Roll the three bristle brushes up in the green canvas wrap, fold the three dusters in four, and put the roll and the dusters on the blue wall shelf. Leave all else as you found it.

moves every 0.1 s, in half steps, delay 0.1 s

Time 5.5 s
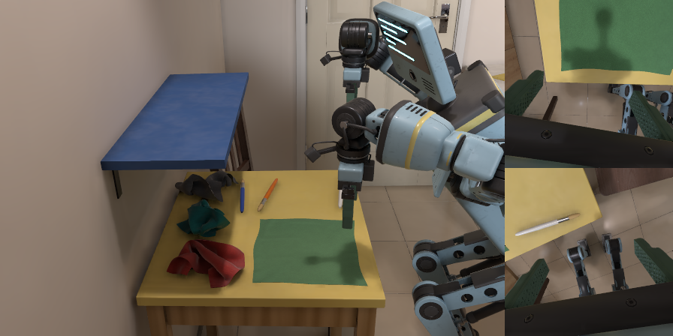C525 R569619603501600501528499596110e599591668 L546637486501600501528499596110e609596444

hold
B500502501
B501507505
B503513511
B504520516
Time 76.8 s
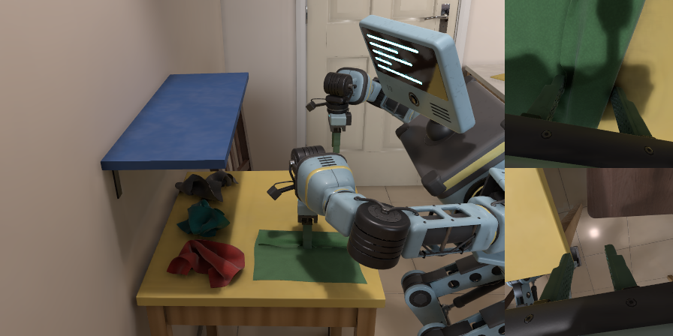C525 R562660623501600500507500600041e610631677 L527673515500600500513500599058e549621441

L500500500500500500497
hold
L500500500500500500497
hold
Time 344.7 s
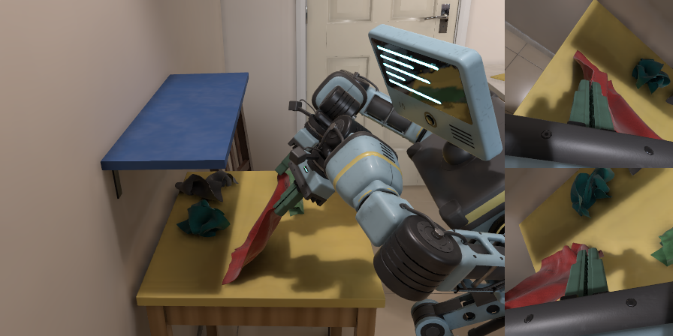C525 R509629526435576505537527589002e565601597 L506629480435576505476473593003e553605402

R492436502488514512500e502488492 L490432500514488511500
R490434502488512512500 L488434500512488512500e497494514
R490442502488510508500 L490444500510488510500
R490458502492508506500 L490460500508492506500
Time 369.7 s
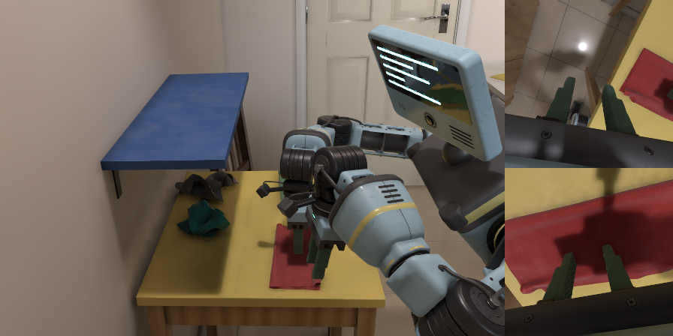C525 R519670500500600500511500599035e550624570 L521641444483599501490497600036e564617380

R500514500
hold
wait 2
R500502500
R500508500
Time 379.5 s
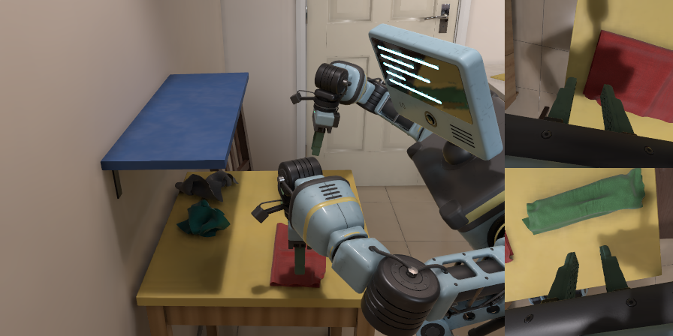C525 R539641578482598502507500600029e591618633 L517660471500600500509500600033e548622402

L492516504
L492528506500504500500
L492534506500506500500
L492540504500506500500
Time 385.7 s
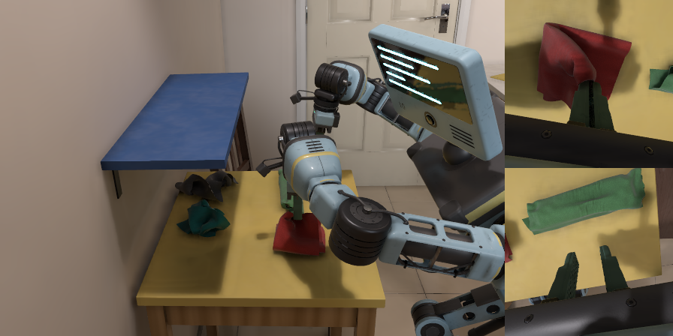C525 R539641577482598502507500600029e591618633 L521660519500600503514497599003e541620444

L503546528492500500500e503510534
L503542522
L503538516
L500528508
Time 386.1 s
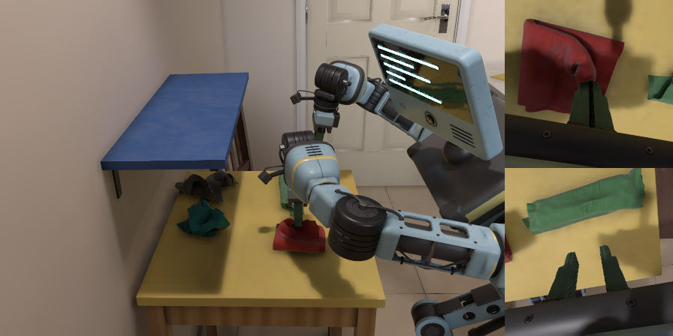C525 R539641578482598502507500600029e591618633 L522668524500600500514500599003e541622449

L500520504
L500508502498500500500
hold
hold
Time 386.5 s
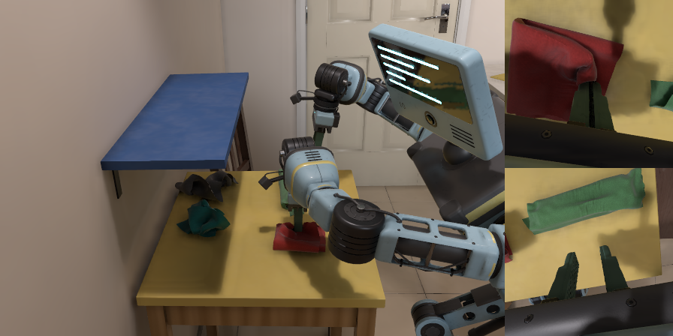C525 R539641578482598502507500600029e591618633 L522671525500600499514501599003e541625451

L500500500
hold
L500500500500500500510
L500500502502500500505
L500502506504500500507
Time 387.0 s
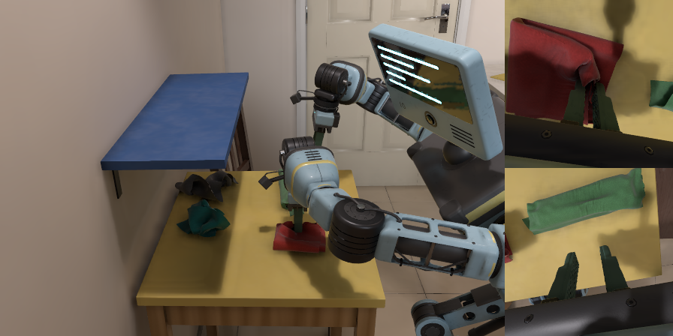C525 R539641578482598502507500600029e591618633 L522671525500600500514500599010e541625451

L502504510504500500500
L502504512504502500510
L503502516506502500500
L503502516508500500500
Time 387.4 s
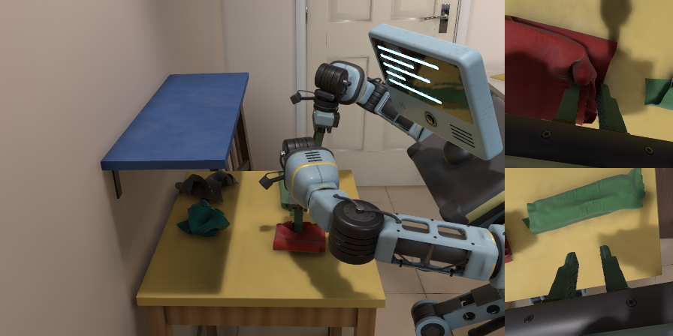C525 R539641578482598502507500600029e591618633 L523672528500600503514497599022e541626451

L503502516510500500500
L503500516510500498503
L503500518510500498500
L503500518508500500500
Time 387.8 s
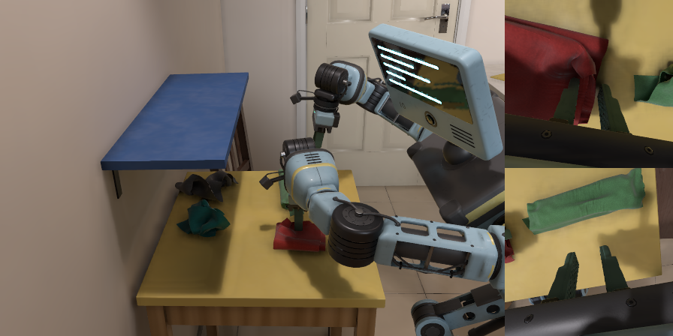C525 R539641578482598502507500600029e591618633 L523672531502599510514490598025e541627451

L503502514508500500500
L502502512506500500500
L500502508504500500500
L500502506
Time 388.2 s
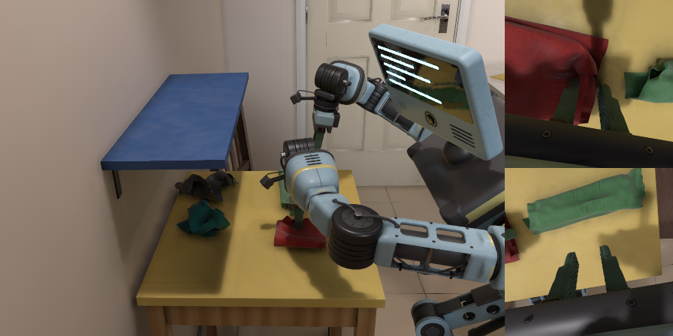C525 R539641577482598502507500600029e591618633 L523672534501599514514486598025e541628451

L500502502502500500500
L500502502
hold
hold
L500486504502500500500
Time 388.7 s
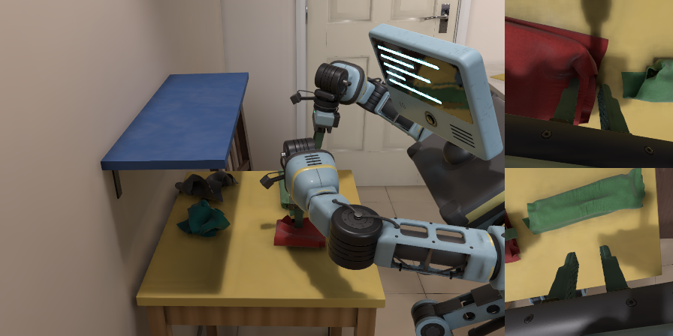C525 R539641577482598502507500600029e591618633 L523672534501599515514485598025e541628451

L500468506504500500500
L500450500e504468496
L498440488500500500503
L492432462494498500500
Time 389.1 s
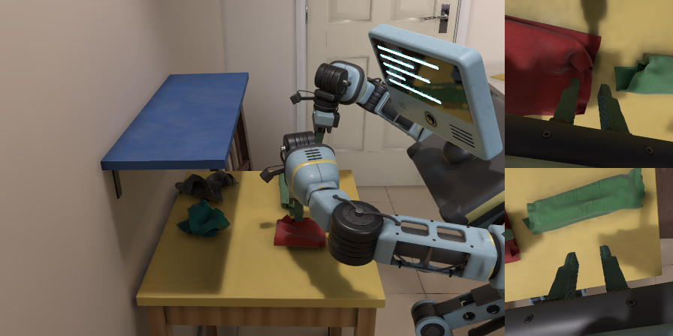C525 R539641578482598502507500600029e591618633 L523664534501599517514483598027e541623451

L488430440490498500500
L487438424488498500500
L489450418488498502500
L493460416490498504500
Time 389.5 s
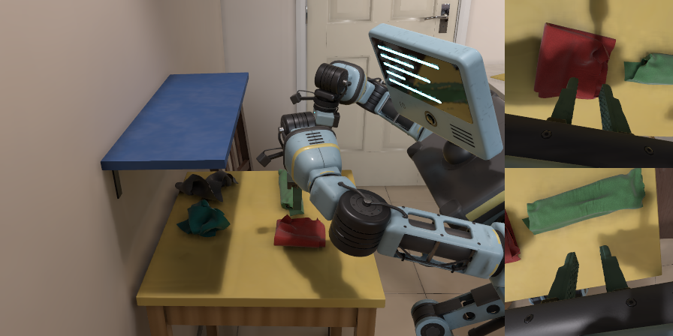C525 R539641578482598502507500600029e591618633 L521650521501600510513490599028e542616443

L495468414492496506500e503478430
L496474410492494508500e507480426
L498478408492494510500e511482422
L498484406492496508500
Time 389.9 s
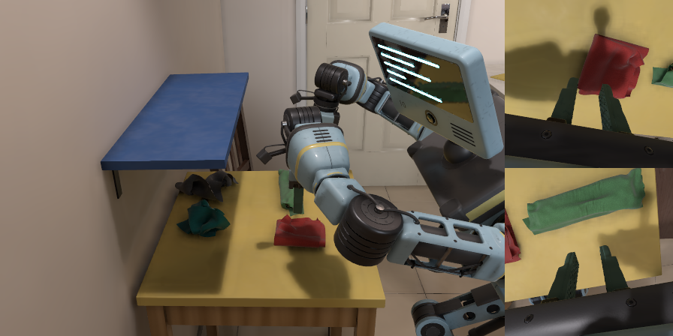C525 R539642578482598502507500600029e591618633 L520644502495600504510496599028e543612427

L500484406494496508500
L502488408496498506500
L502488410498500506500
L504490410500500506500
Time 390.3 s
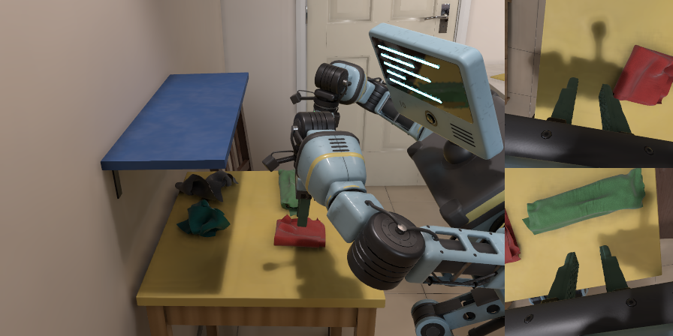C525 R539641578482598502507500600029e591618633 L520641482489599501508500600028e547612410

L508492410500500506500e533504421
L509494420500500504500e533500433
L509496434500500504500
L508498452
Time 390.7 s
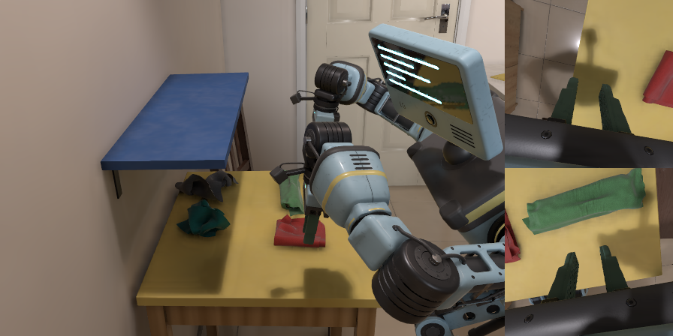C525 R539641577482598502507500600029e591618633 L521639464484599502508500600028e554613394

L505500468
L501500484
hold
hold
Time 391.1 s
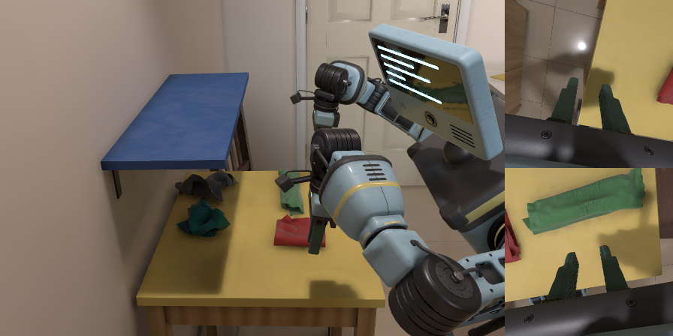C525 R539641578482598502507500600029e591618633 L522639458483599502508500600028e556614391

hold
R495502486500500498500
R491504470500502496496
R484506453500502496500
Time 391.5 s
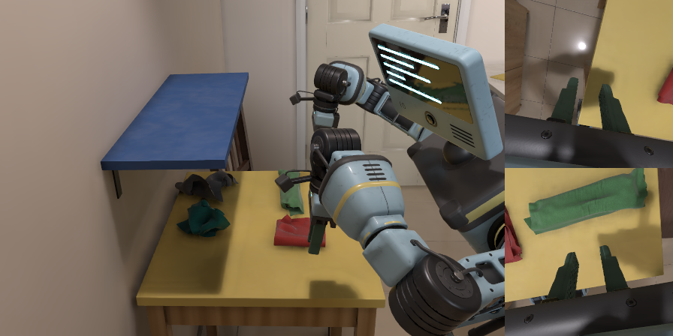C525 R538642575484599502508500600025e589618631 L522639459484599501508500600028e556614391

R478508441498502496496
R473514431498502494500
R471518425498502492496e442488446
R471520423500502492500
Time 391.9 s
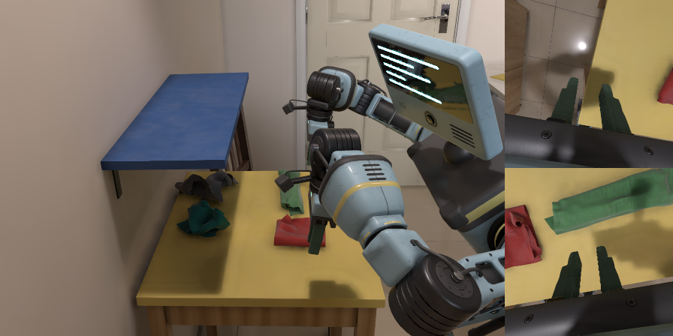C525 R532645560488599501509500600017e577616622 L522639459484599501508500600028e556614391

R469520423500502494497
R467524423500502494500 L500498500500500502500
R467526425500502494497 L500500500
R465528423500502494500
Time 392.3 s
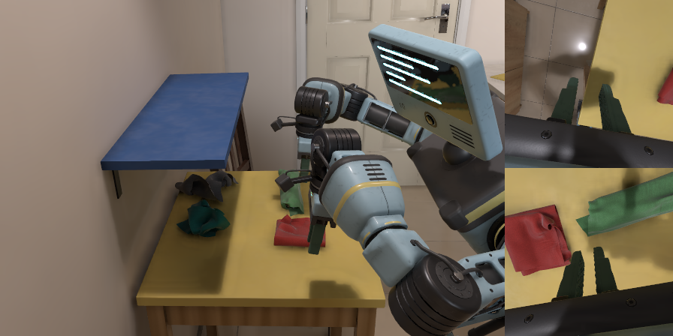C525 R526649546493600502511499599011e568615611 L522639458483599501508500600028e556614391

R461530420502502494500e453502422
R459534420504502494500e457500416
R463538425504502494496
R470544441502502496500
